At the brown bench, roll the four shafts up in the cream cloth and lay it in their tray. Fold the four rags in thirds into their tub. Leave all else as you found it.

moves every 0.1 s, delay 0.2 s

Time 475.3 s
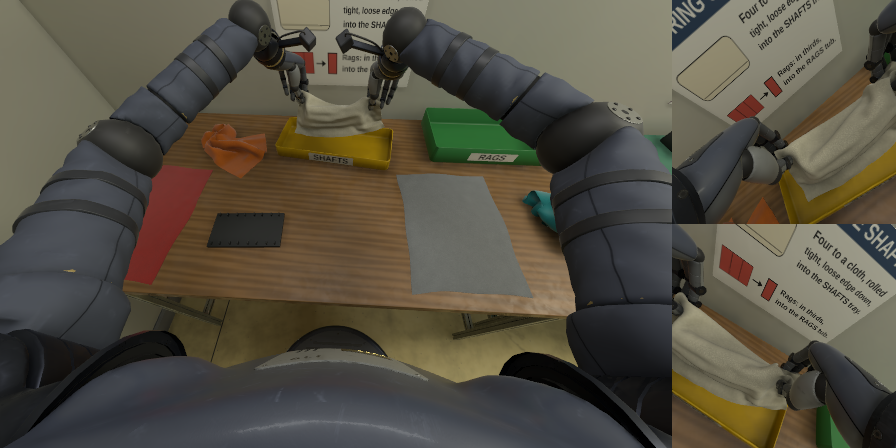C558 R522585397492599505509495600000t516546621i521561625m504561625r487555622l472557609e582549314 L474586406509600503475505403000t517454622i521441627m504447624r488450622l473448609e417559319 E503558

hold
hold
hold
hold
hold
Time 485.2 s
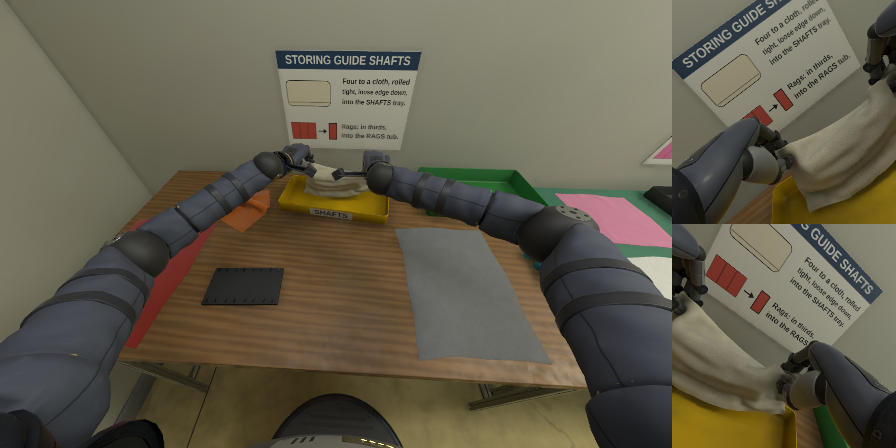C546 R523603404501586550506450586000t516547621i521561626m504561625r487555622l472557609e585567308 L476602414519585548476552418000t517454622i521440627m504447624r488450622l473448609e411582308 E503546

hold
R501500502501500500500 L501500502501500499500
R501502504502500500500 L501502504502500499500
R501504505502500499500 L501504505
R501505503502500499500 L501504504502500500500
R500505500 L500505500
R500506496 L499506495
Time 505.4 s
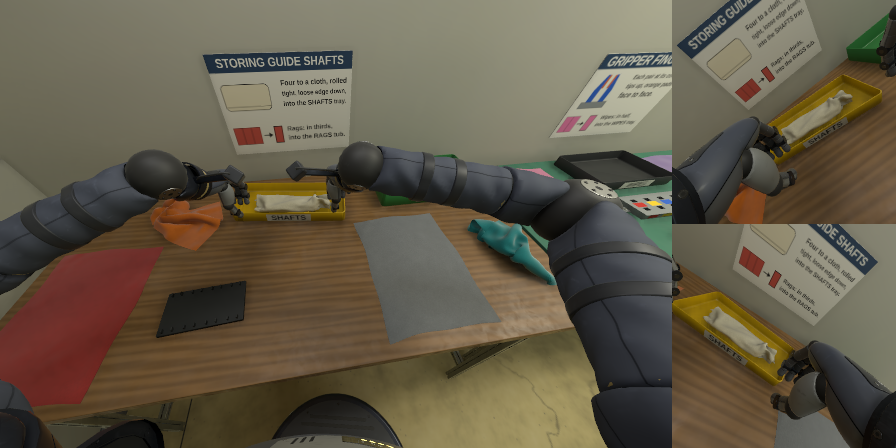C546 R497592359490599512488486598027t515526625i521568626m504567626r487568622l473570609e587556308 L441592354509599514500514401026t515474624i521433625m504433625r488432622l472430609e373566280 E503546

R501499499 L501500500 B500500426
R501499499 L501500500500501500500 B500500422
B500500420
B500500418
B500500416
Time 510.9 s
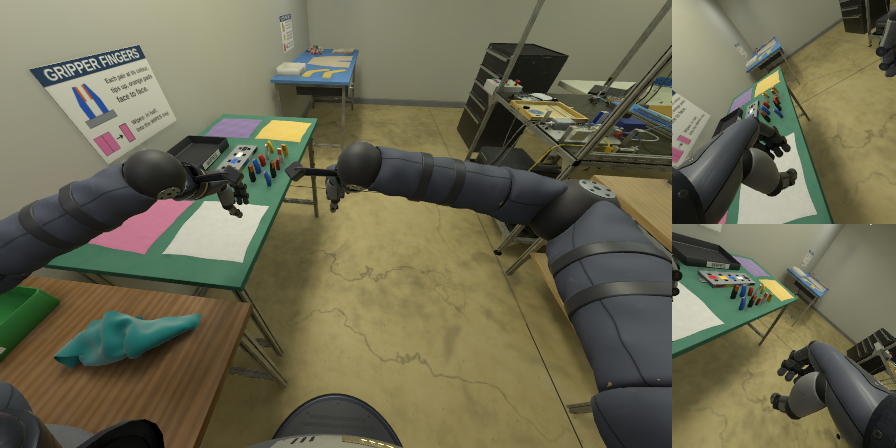C546 R497592358490599512488486598027t515526625i521568626m504567626r487568622l473570609e582556312 L441591353509599513500514401026t515474624i521433625m504433625r488432622l472430609e370566274 E503546

R499499500 B505500568
L499500499 B505500572
B505500576
R499500499 B505501579
B505501582
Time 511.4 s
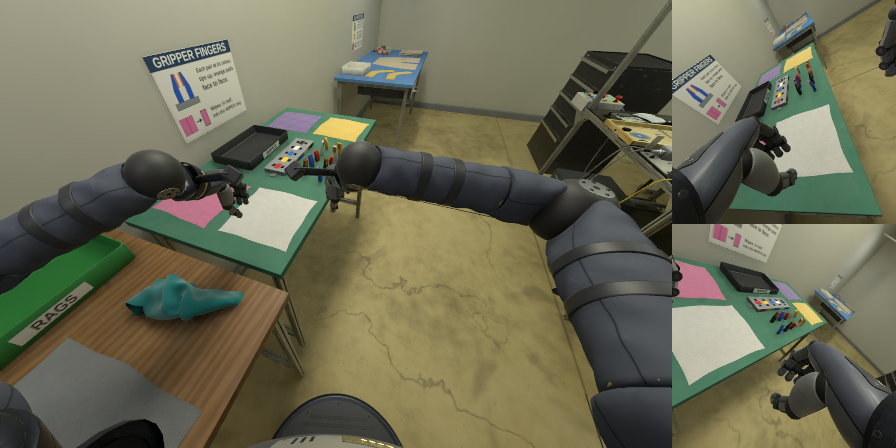C546 R496591358490599512488487598027t515526625i521568626m504567626r487568622l473570609e581556312 L440592353509599513500514401026t515474624i521433625m504433625r488432622l472430609e370566273 E503546

B506501584
B506501585
B506501586
B505501586
B506501585
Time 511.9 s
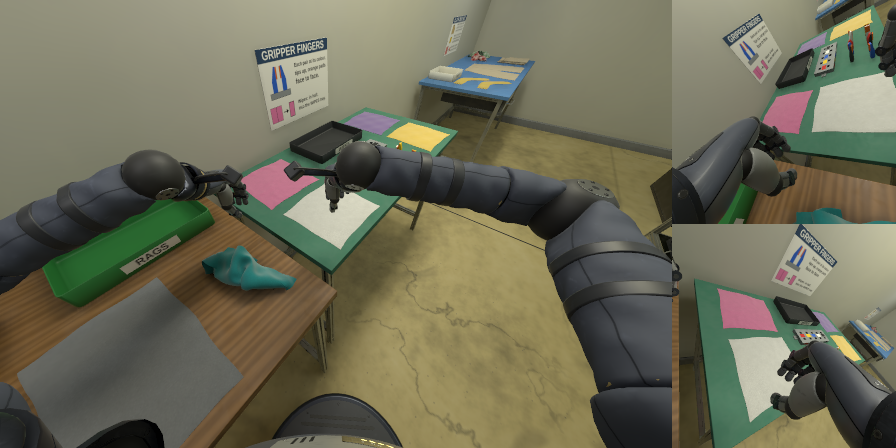C546 R496592358490599512488487598027t515526625i521568626m504567626r487568622l473570609e580556313 L440592353509599513500514401026t515474624i521433625m504433625r488432622l472430609e369566272 E503546

B506501584
B506501583
B505501580
B505501577
B505501574
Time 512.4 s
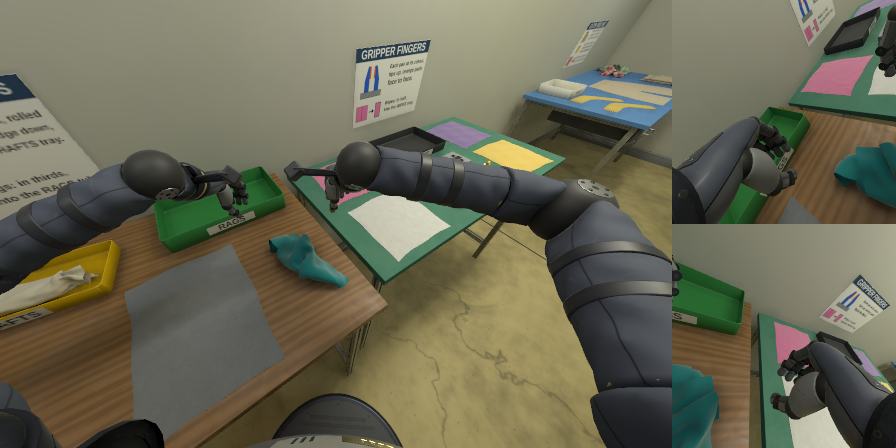C546 R496592358490599512488487598027t515526625i521568626m504567626r487568622l473570609e581556312 L440592353509599513500514401026t515474624i521433625m504433625r488432622l472430609e370566272 E503546

B504501570
R501500500 B504501565
B504501561
B504501556
L501500500 B503501549
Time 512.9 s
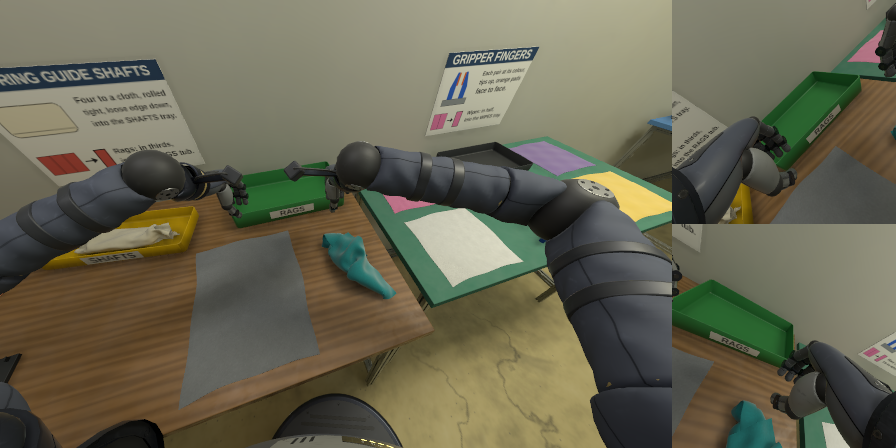C546 R496592358490599512488487598027t515526625i521568626m504567626r487568622l473570609e583556310 L440592353509599513500514401026t515474624i521433625m504433625r488432622l472430609e371566276 E503546

B502501543
B502501537
R502499499 L501499500 B502501531
B502501523
B501501516
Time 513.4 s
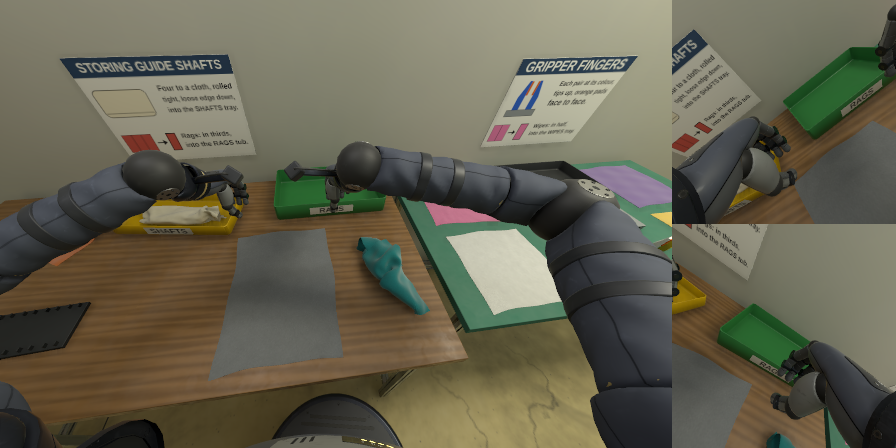C546 R496591358490599512488486598027t515526625i521568626m504567626r487568622l473570609e583556311 L440592353509599514500514401026t515474624i521433625m504433625r488432622l472430609e371566275 E503546

R502500500 L502500500 B500501509
hold
hold
R500500500
hold
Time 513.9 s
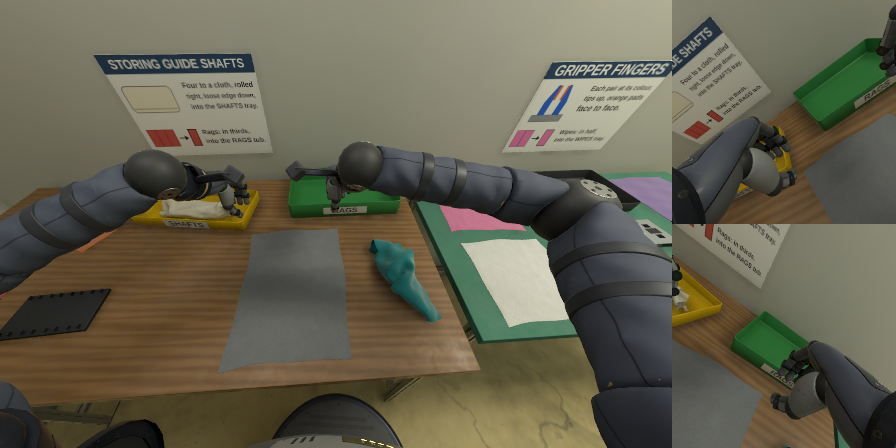C546 R497591358490599512488486598027t515526625i521568626m504567626r487568622l473570609e584556310 L441592353509599514500514401026t515474624i521433625m504433625r488432622l472430609e372566277 E503546

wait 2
B500500500
E494504
E488508
E486509
hold
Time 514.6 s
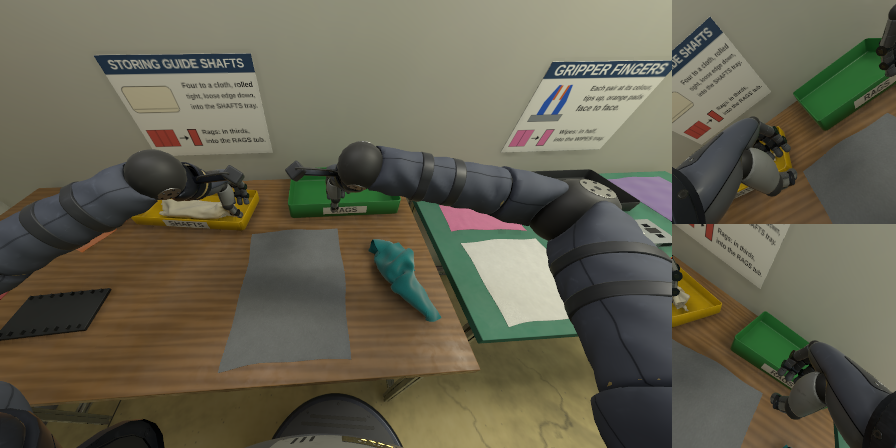C546 R496591358490599512487486598027t515526625i521568626m504567626r487568622l473570609e583556311 L439591353508599514501514401026t515474624i521433625m504433625r488432622l472430609e371566275 E502546

hold
hold
hold
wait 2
R500502500 L500502500
R499516503498500500500 L501516504498501500500
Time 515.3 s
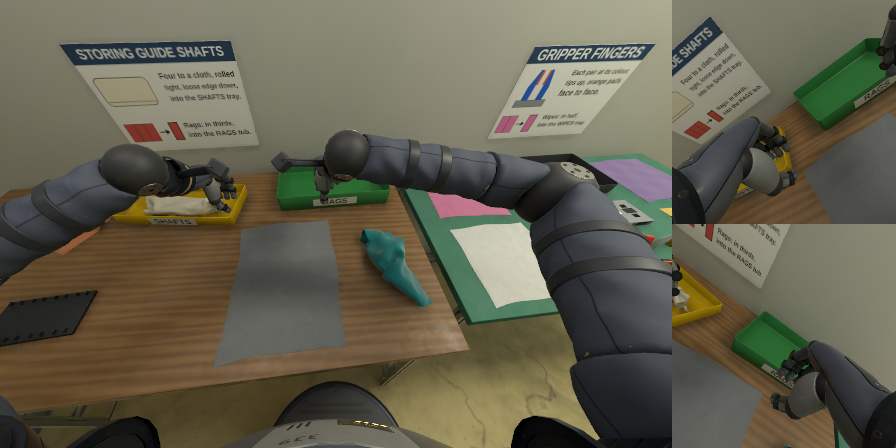C548 R490591359489599512483486598027t515526625i521568626m504567626r487568622l473570609e580555315 L434591350508599514505514401026t515474624i521433625m504433625r488432622l472430609e369565270 E500548

R497531506496500499500 L502531507496502500500
R496539509495499499500 L503539510495503500500
R495538509495499499500 L503538510495503500500
R497536507495500499500e493515500 L503536508495502500500
R497533505496500500500e493512500 L502533506496502500500
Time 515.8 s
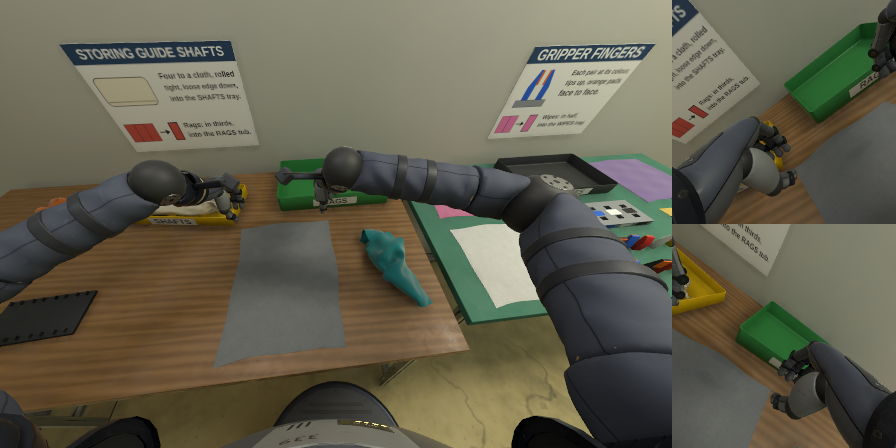C548 R489606361491599505482493598027t515526625i521568626m504567626r487568622l473570609e577563315 L435606354508599507501507400026t515474624i521433625m504433625r488432622l472430609e371570272 E500548

R498529503 L501529504
R499525502 L501525503499501500500
R500522501500500500500 L501521501
R500518500 L500517500
R500511500 L500511499
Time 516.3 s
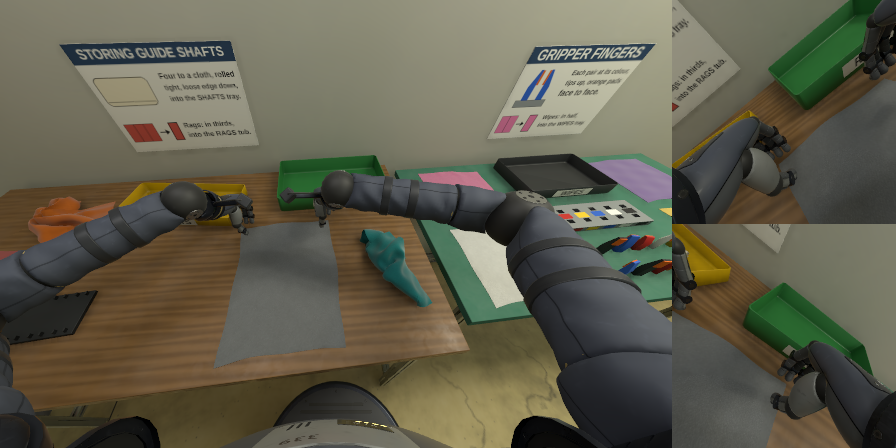C548 R488621363491600501482497598027t515526625i521568626m504567626r487568622l473570609e575570314 L436621356508600502499502400026t515474624i521433625m504433625r488432622l472430609e374576273 E500548

R500503500
hold
L501499500
hold
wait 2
L501500501
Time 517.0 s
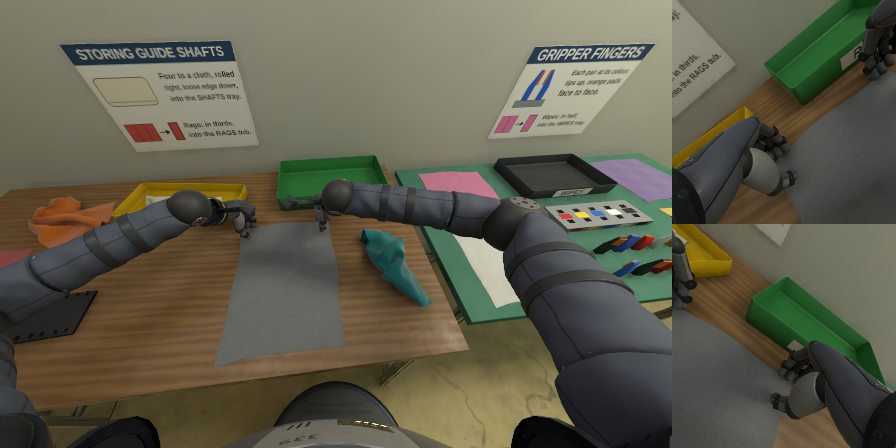C548 R488624363491600501482497598027t515526625i521568626m504567626r487568622l473570609e574571314 L436624356508600502499502400026t515474624i521433625m504433625r488432622l472430609e374577273 E500548

hold
R501500501
hold
R500500500 L500499500
R500501499 L500500500
R500503499 L500502500
R500504500 L500505500
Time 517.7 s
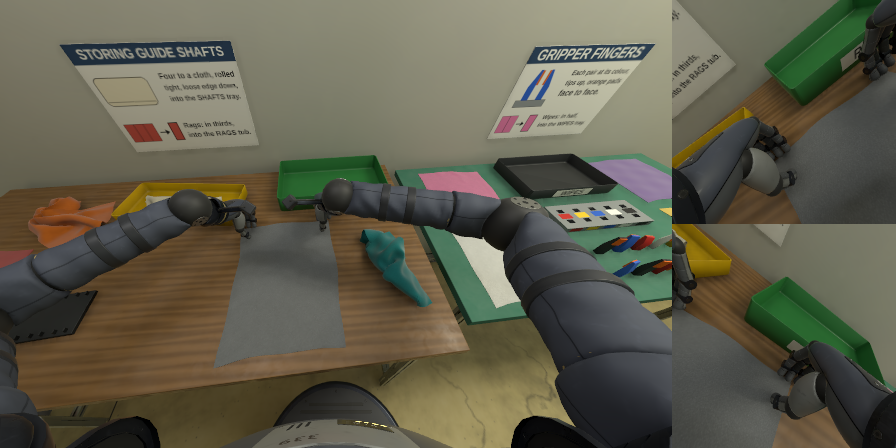C548 R488624363491600501482497598027t515526625i521568626m504567626r487568622l473570609e574571314 L436624356508600502499502400026t515474624i521433625m504433625r488432622l472430609e374577273 E500548

R500505500 L500505500
R500504500 L500504500
hold
Rm500501500
hold
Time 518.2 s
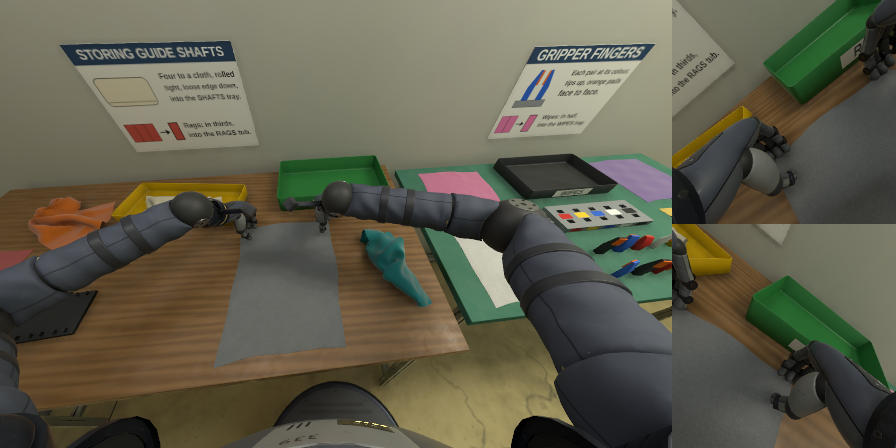C548 R488625364491600501482497598026t515526625i521568626m504567625r487568622l473570609e574572314 L436625357508600502499503400026t515473624i521433625m504433625r488432622l472430609e374578274 E500548

hold
R500503499t500505499i500497499m500499500r500494500l500493500 L500502499t501496499i500503499m500501499r500506500l500507500
R500503498t501513497i500492498m500496499 L500501497t502485496i500509498m500504499
R501503497t502524492i500487496m500493498 L500501497501500500500t503474492i500514496m501507498
R501502497t503529488i499485495m501492497r500498500l500498500 L500501497t503473489i499514495m501508497
R501501496501500500500i499488496m501493498r500498500l500498500 L500500497t502481492i499511496m500507498r500502500l500502500
R501501496t502515493m500495499r500497500l500498500 L500500497501500500500m500505499r500503500l500503500
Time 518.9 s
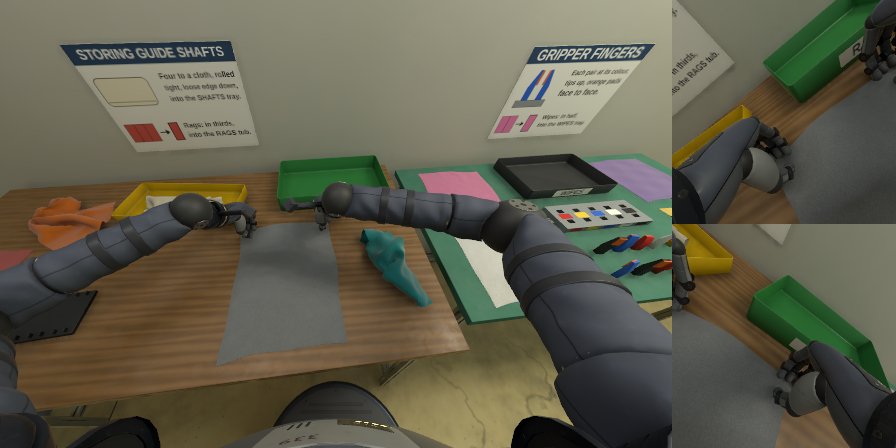C548 R488625363491600501482497598002t516543620i521558623m504562624r487562622l472564609e575572313 L436625355508600503499503400000t517455619i521444623m504438624r488438622l472436610e374578272 E500548

R501501497501500500500t503515493i500489496m500495499l500497500 L500500497i500510497m500504500r500504500l500504500
R501501497501500500500t503516493i500488496m500494499r500497500l500497500 L500500496501500500500t502489495i500512496m500504500r500504500l500504500
R501501496502500500500i500487495m500494498r500497500l500497500 L500500496502500500500t502488495i500513496r500503500
R501501496502500500500t502516492i499486495m500494498 L500500497502500500500t502487494i499513495m500503499r500503500l500503500
R501501497t502517492i499485495m500494498r500498500l500498500 L500499498t502486493i499514495m500504499r500503500l500503500
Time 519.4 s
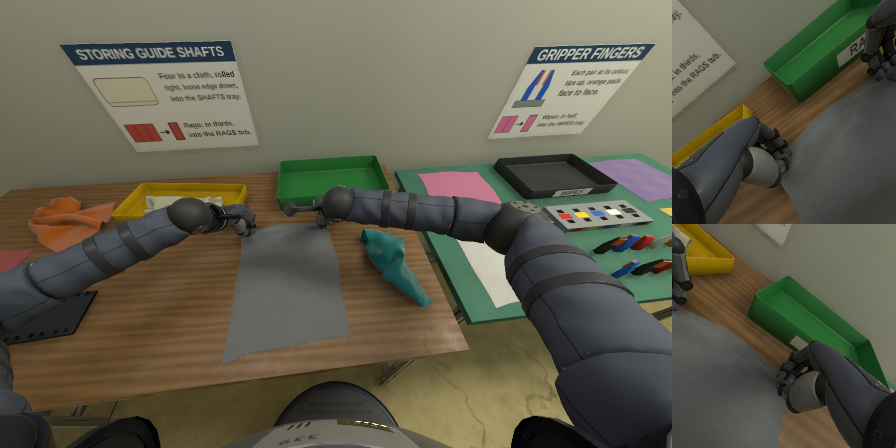C548 R488625361490599504482495598000t516546620i521559624m504559624r487558622l472560609e576573313 L436626354508600505499505400000t516450618i521443624m504445623r488443622l472441610e373577270 E500548

Lt499511506i500499502m500498503r500503500l500504500
Rm501495499r500498500l500498500 Lt499510506i500501501m500500503r500505500l501506500
Rt502518491i499484494m501495498 Lt499507505i499503501m500501502r500505500l501506500
R500499500t502519491m500494498r500498500l500498500 L500498500t500500502i500505500m500503501r500506500l501505499
R500496500500500500500t502519490i498483494 L500496500t500497501i500505500m500504501
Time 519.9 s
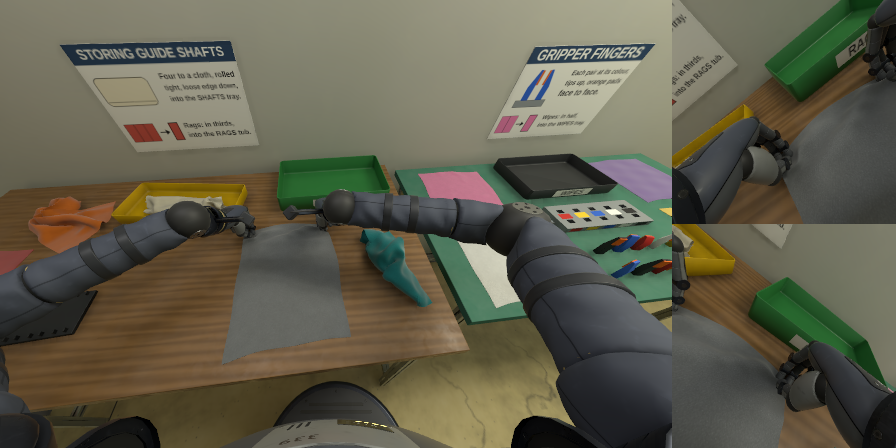C548 R488625360490599505482493598000t516546620i521558624m504556624r487555622l472557609e576573313 L436625353508599506499507400000t515458623i521444625m504446625r488448622l472447610e372577270 E500548

R500494500i498483494 L500495500t500496500i500507499m500505500l500501500
R500493500t502520490m501494498r500499500l501499500 L500494500t500495499i500507498m500505499
R500492500i500482493r500498500l500498500e501491502 L500492500t501491497i499506498m500503498
R500490500i499482493e501491502 L500490500t503478491i498512495m500506496
R500489500t502521489m500494497 L500489500t504467484i498517492m501509495
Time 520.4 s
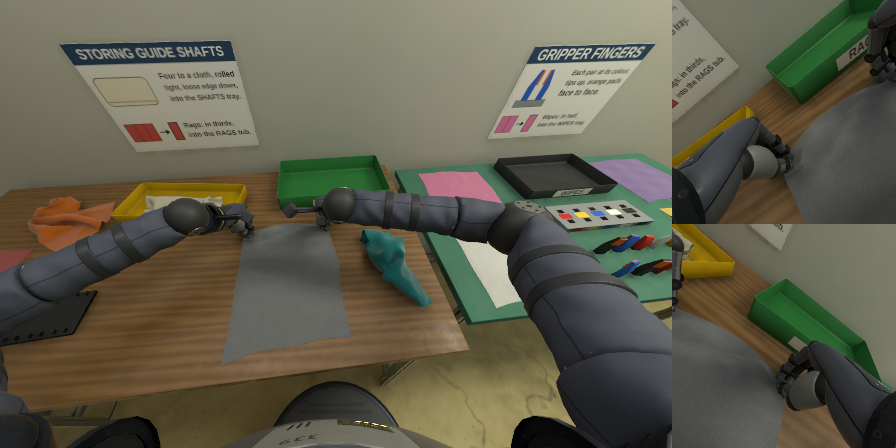C548 R488623360490599505482493598000t516546621i521558625m504555624r487553622l472555610e577571313 L436623353508599506499506400000t515458625i522449626m504451626r488453622l473451609e372576270 E500548

R500490500t502522489i498482493m500493497 L500490500t505467483i498519491m501509495e498493501
R500494500r500499500 L500494500
Ri499481492l501499500 L500498499t502496498i501506498m500501499r500496500l500496500
Rt502523488m501493497r500499500 Lt502499499i499504498m501500499
Rr500499500 L500500500t502498499i499505498
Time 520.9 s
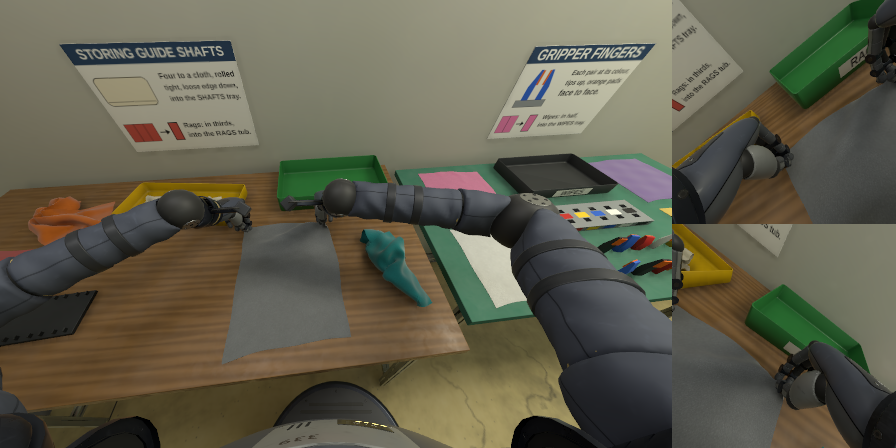C548 R488619360490599505482493598000t517547621i523557626m504554624r487551622l472553609e577569314 L436618353508599506499506400000t514452624i522448626m503451625r488453622l473451609e371574271 E500548

Rl500499500 Lt503485494i499511496m501504498
Ri497481492 Lt504474487i498516493m501507496
Lt503477489i498515494m500506497
Lt503481491i499514494m500505497
Rr500499500 Lt504481491
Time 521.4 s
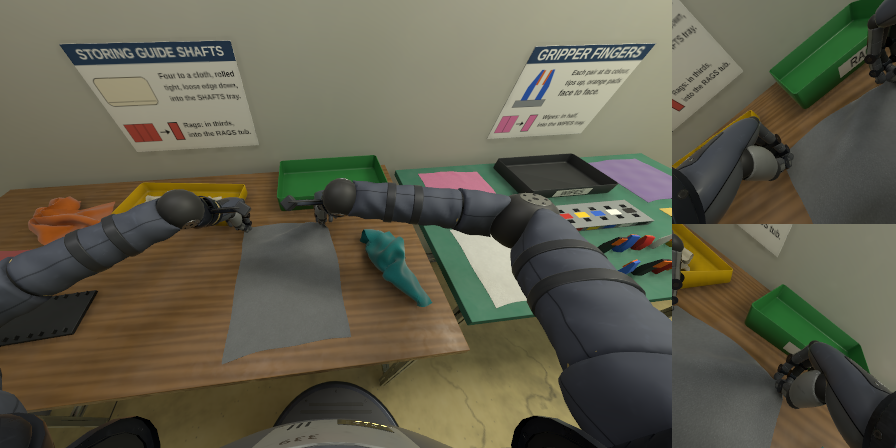C548 R488619360490599505482493598000t518547622i525557626m504553624r487550622l472552610e577569314 L436618353508599506499506400000t513453623i518447626m504450625r488449622l473447609e372574271 E500548

Lt504483493i499514495m501505498
Lt504481491i499515494m501505497
L500501501t504483492i499514494
L501503503500498500500t502493497i499506497m500500499r500496500l500497500
L502505504499497500500t501506500i500498499m500495500r500494500l500495500
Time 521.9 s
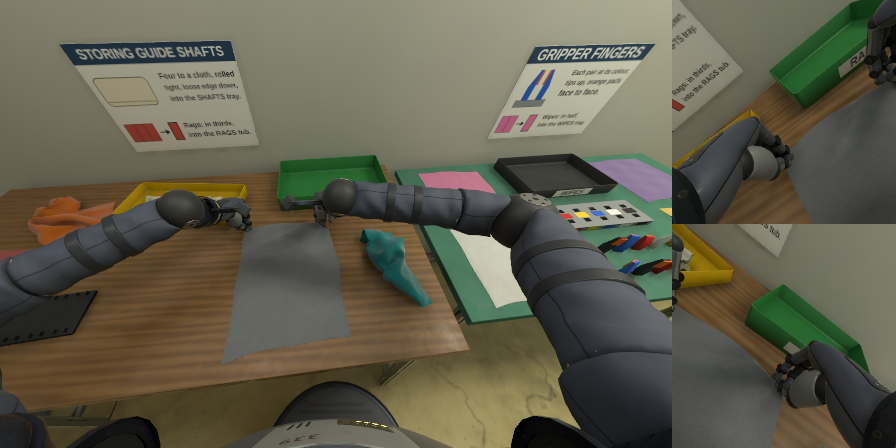C548 R488619360490599505482493598000t518547621i526556626m504553624r487549622l472552609e577569314 L436619353508599506499506400000t514453623i521448626m504450625r488449622l473447609e372574271 E500548

L502506505498498501500t501517501i500489500m500490500r500491499l500491500
L501505505498498501500t501511501i500493500m500493500r500495500l500494500
L502505505498498501500t501515501i500489500m500488501r500492500l500493500
L501506504498498501500t500511501i500491500m500489501r500491500l500489500
L501508502t500509500r500491500l500492500
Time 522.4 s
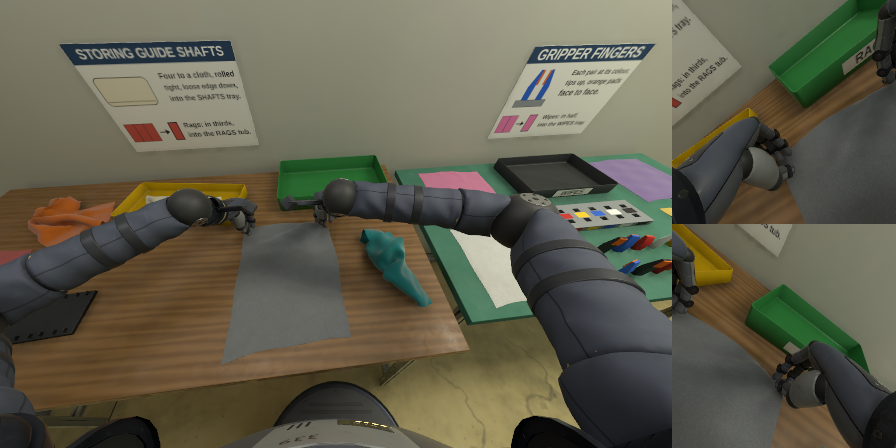C548 R488619360490599505482493598000t518547621i526556626m504553624r487549622l472552609e577569314 L437621355507600504503503400013t515467624i521438626m504440625r488440622l473438609e374576274 E500548

L500509500500499500500i500496500r500494500l500494500
L500507499
L500503500
L500502500
L500502500
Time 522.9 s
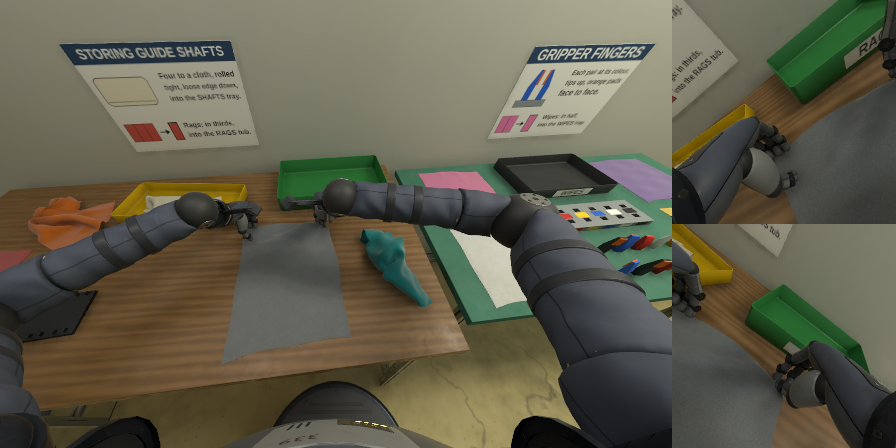C548 R488619360490599505482493598000t518547621i526556626m504553624r487549622l472552609e577569314 L437625356507600503505503400030t515476624i521431626m504431626r488430622l473429610e375578275 E500548

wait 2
L500502498t500496500i500503500m500501500r500506500l500505500
L500502497t501486497i500508498m500504499r500507500l500506500
L500502497t502475493i499514496m500507498l500506500
L500502497501500500500t503470489i499516495m500510497r500504500l500504500
L500501496i500512496m500508498r500503500l500504500
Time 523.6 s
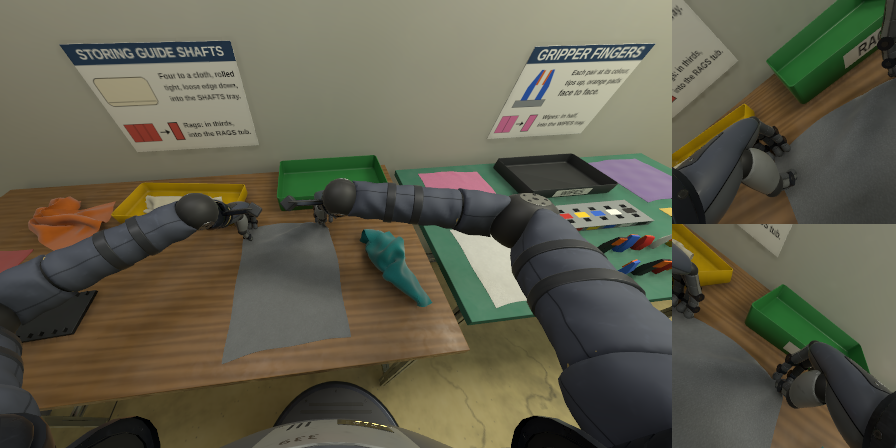C548 R488619360490599505482493598000t518547621i526556626m504553624r487549622l472552609e577569314 L437625356507600503504503400024t515472624i521434625m504432625r488435622l472432610e375578274 E500548

L500500496i500510497m500506499r500504500l500504500
L500500496501500500500t502485493i500512496m500506499r500504500l500504500
L500501497t502484493i499513496
L500501497501500500500t502483492i499514495m501506498r500503500l500503500
L500501497501500500500i499515495m501507498r500503500
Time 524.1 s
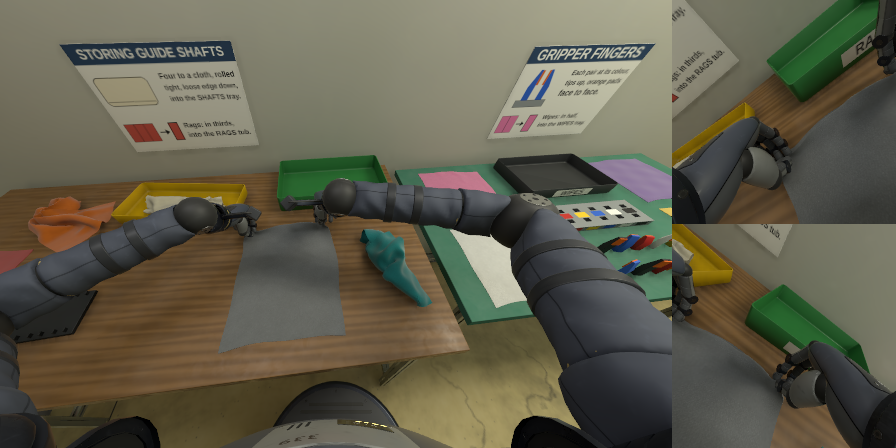C548 R488619360490599505482493598000t518547621i526556626m504553624r487549622l472552609e577569314 L437625354507600505504505400000t517456620i521441624m504441624r488441622l472440610e374578273 E500548

L500501496502500500500t502482492l500503500
L500501496502500500500t502482491i500516494r500502500
Lt502481490i500517494m500507497r500502500l500502500
hold
Lt501480490l500501500
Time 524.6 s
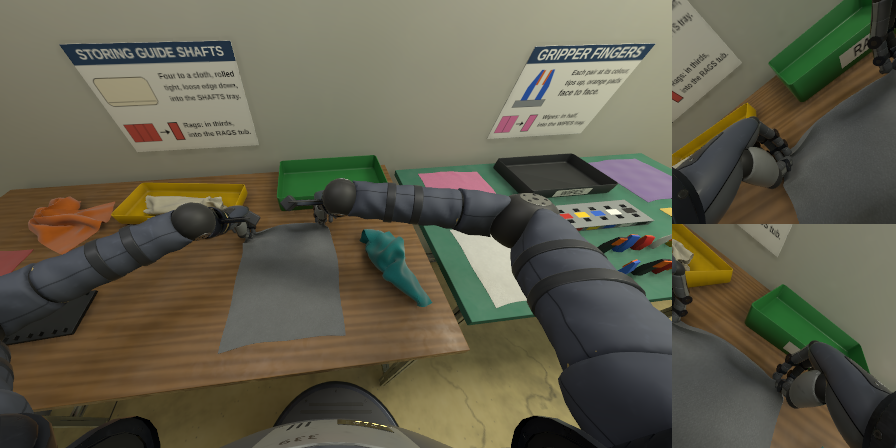C548 R488619360490599505482493598000t518547621i526556626m504553624r487549622l472552609e577569314 L437625352507599508505508400000t517455620i521441625m504443624r488445622l472443610e373578271 E500548

Li498517493r500501500l500501500
L501500500m501506498
L501497500i498518493r500501500l500501500
L500495500t501480490
L500494500m500506498r500501500
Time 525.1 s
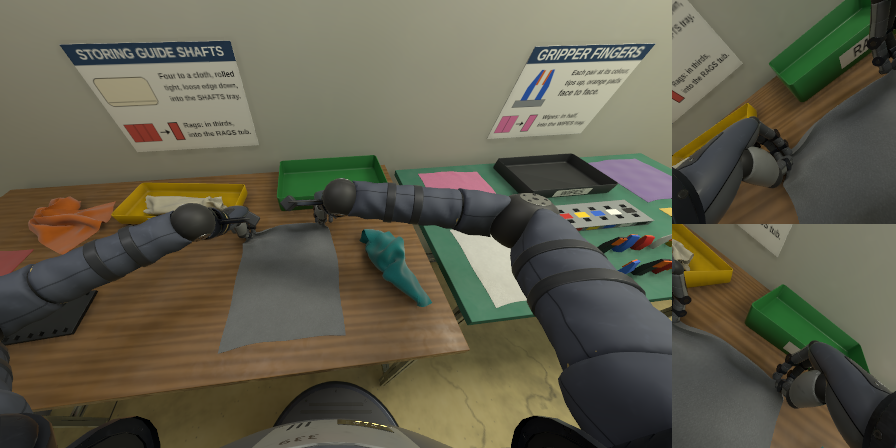C548 R488619360490599505482493598000t518547621i526556626m504553624r487549622l472552609e577569314 L437625352507599508505508400000t518455620i521441625m505445624r488447622l472445610e373578271 E500548

L500492500t501480490i499519493l500501500
L500490500r500501500
L500489500t501479489i499520492m500506497r500501500l500502500
L500489500r500502500
L500493500
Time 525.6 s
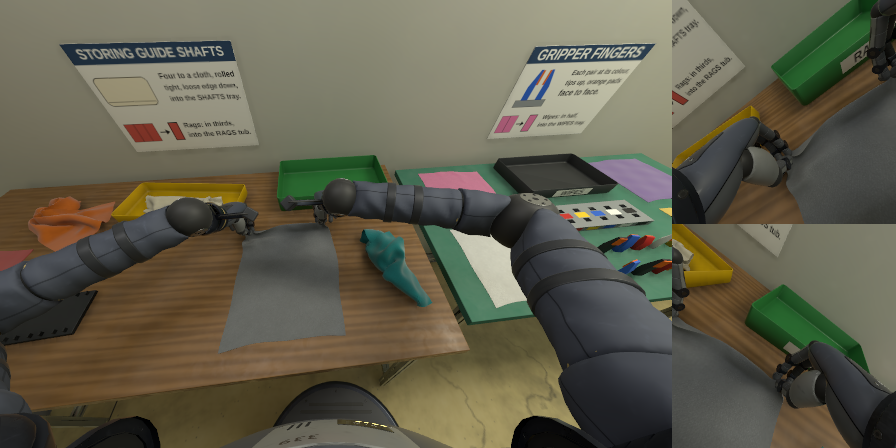C548 R488619360490599505482493598000t518547621i526556626m504553624r487549622l472552609e577569314 L437620352507599508504508400000t517454621i520441626m504447624r488448622l472446610e373576271 E500548

Li500520492
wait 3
Lt502478489
hold
hold
R501491498502500500500 L500492499501500500500i501521492
R501483495503500500500 L500484498502500501500m501507497l500501500
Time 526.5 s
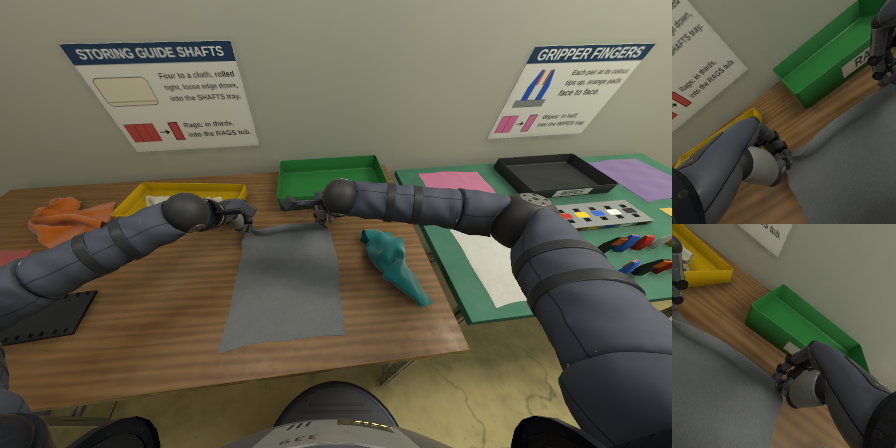C548 R488619360490599505482493598000t518547621i526556626m504553624r487549622l472552609e577569314 L437619352507599508504508400000t517454621i519441626m504447624r488450622l472448610e372576271 E500548

R502479494503501499500 L500479498503500501500
R502480494503501499500 L500479498503499501500i499522491r500501500
R502479495503500500500 L500478498503499500500t501479489
R502477495504500500500 L500477498503500500500l501501500
R502473495506500500500e503485501 L501473496505500501500i492511495m500506498r500501500e496489498
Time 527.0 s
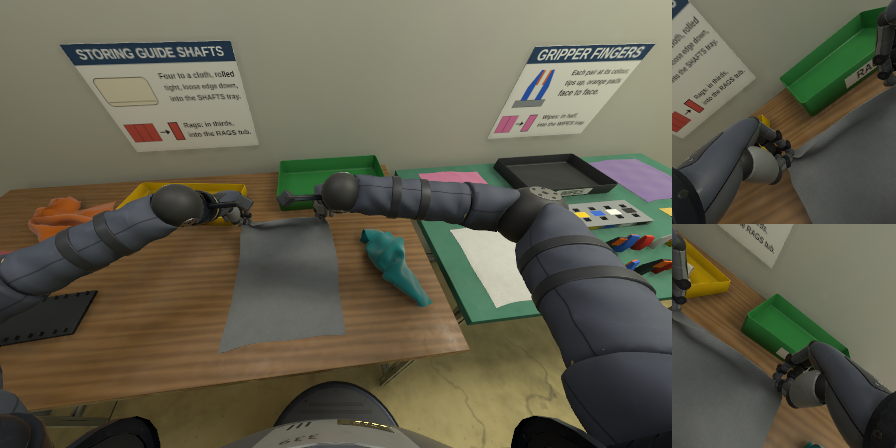C548 R489609358491599511483488598000t518547621i526556626m504553624r487549622l472552609e579565314 L437609351506599513505512401000t518447619i528450624m504449623r488451622l472448610e372573271 E500548

R502470494508500500500e504482501 L501470495508500501500
R502467494509501501500 L501468494509500501500i494512494
R503466494509500501500 L501466494509500501500i496516492r500501500l500501500
R503466495509500501500 L502465495509500501500
R503466495509500501500 L502466495509500501500i494514494m501507497
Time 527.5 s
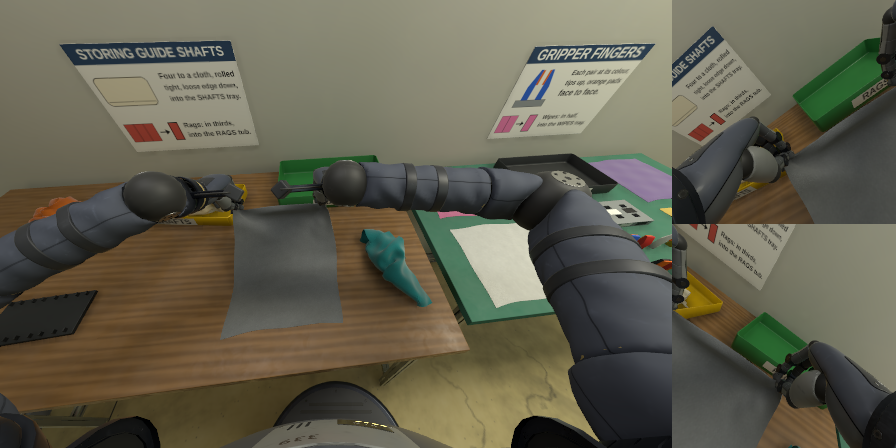C548 R490592355490596525483474595000t518547622i526556626m504553624r487549622l472552609e581557314 L438592349504596526505526404000t517447619i525449624m503448624r488452622l473450610e370568270 E500548

R502466494509500501500 L502466494509500501500t502485492i493511495
R502467495509500500500m501493497e502484500 L502468494509500501500i495513494
R502480497e502487499 L501479497506500501500t504485492i499516493
R501493499502500500500
Rl500499500 Lr500501500
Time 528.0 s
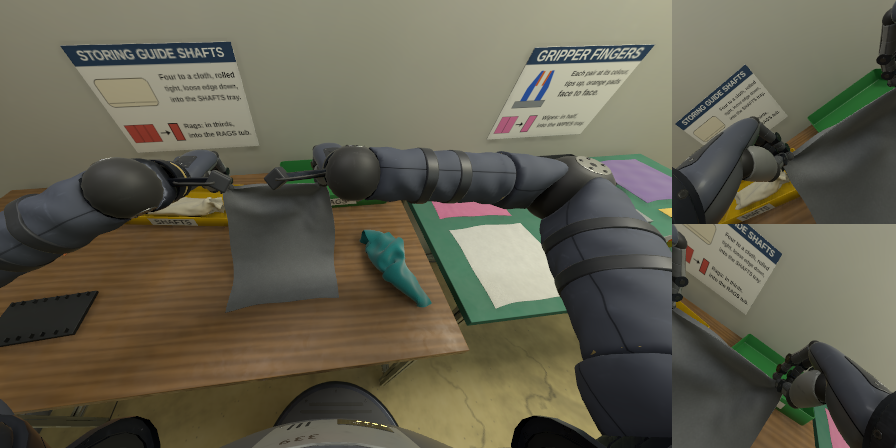C548 R491577353489591539483460590000t518547622i526556626m504553624r487549622l472552609e582551314 L439576347503591541504541409000t515445619i522449625m502448624r488452622l473450610e369565269 E500548

Lm502508496l500501500
Li496515493
B502500500
Lt503485491 B511500500
Li494512494m501509496 B520500500
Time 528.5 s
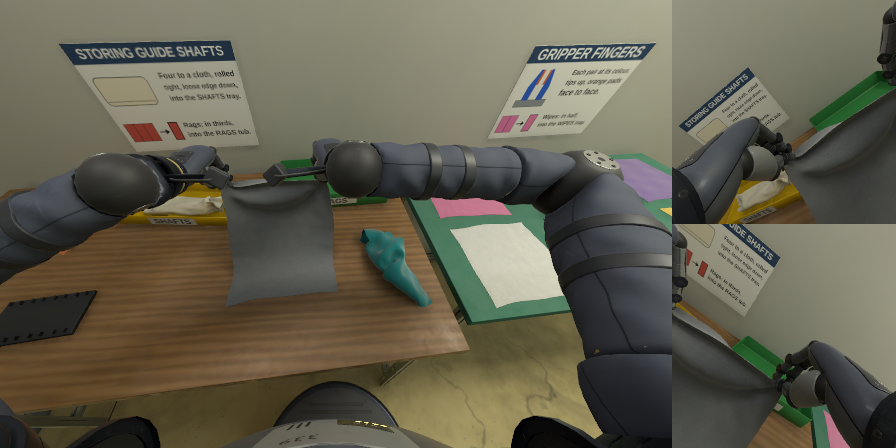C548 R491576353489591539483459590000t518547622i526556626m505553625r487549622l472551609e582550314 L438576347503591541504541409000t516445619i525451624m503447625r488453622l473451610e369564270 E500548

B521500500
B512500499
Li497514493
R501496493
hold
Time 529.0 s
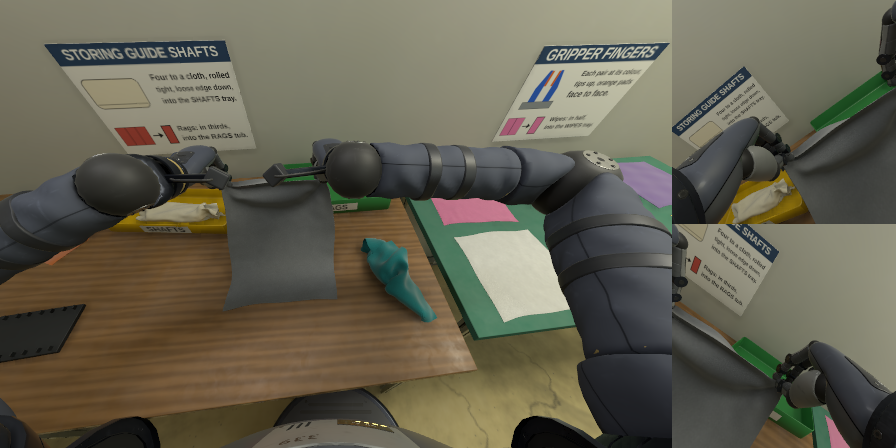C548 R491576353489592538483460590000t518547622i526556626m505553625r487549622l472551609e582550312 L439576347503592540504540408000t515445619i523451624m502448625r488453622l473451610e369564268 E500548

Li494510495
hold
Li494511495
Li496513494
hold
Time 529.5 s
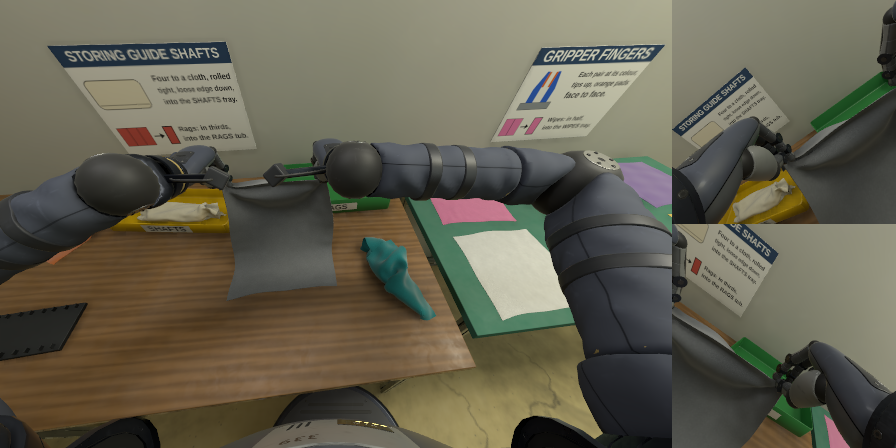C548 R491576353489591539483460590000t518547622i526556626m505553625r487549622l472551609e582550313 L439576347503591540504540409000t514443618i522451624m503448625r488453622l473451610e369564269 E500548

Li499515493
Li496513494
R501497501501500500500 L501497501501500500500
R503485501504500500500 L503486501504500501500i498514493
R505475501507500501500 L505475501507500501500
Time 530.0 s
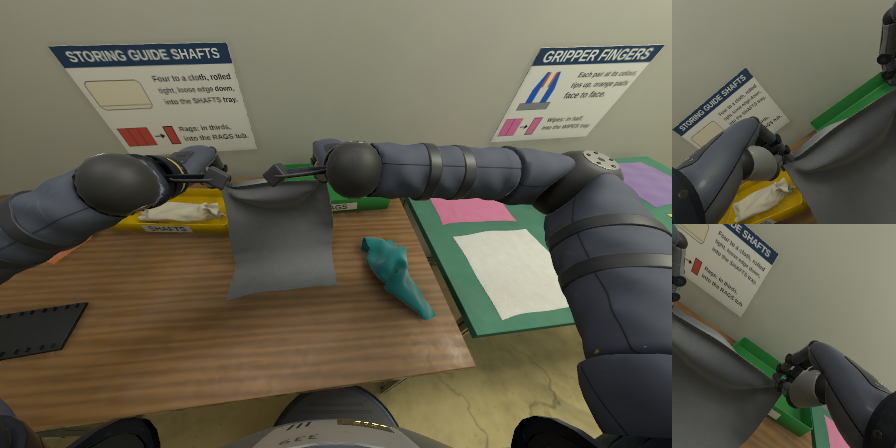C548 R491576353489591539483459590000t518547622i526556626m505553625r487549622l472551609e582550314 L439576347503591541504541409000t514443618i522451624m502448625r488453622l473451610e369564269 E500548

R506472502508500501500 L505471502508500501500
R506471503508500501500 L505471503508500501500i496511495
R505471503508500501500e504487497 L505471503508500501500
R505472503509500501500e506486496 L505472503508500501500
R506473504509500501500 L507473503508500501500
